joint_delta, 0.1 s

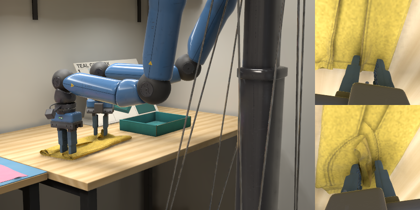R joints -31 18 75 0 -93 -90, 484 24 36, 0 1 -100, 86 50 1, 26. L joints 6 1 96 0 -99 -95, 433 253 28, -4 0 -100, -100 -1 4, 26. Torso joints 727. Base. Camera -564 1299 414, 52 -84 -17, -85 -53 0

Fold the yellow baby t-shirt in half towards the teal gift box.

R499497503501525501500 L502490511503531498500 B500500500
